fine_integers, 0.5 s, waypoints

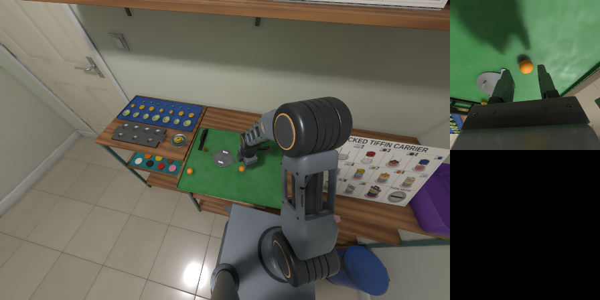R 403 178 79, 1 0 -100, -82 -58 -1, 44. Base. Head 14 55. Camera 9 185 744, 55 14 -82, 25 -97 0
40271,17819,7853,-27846,14460,-222,4433,0,0,0,2528,9679

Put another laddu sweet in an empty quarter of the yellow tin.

40161,18501,7656,-27840,14339,-149,4532,0,1,-7,2521,9678
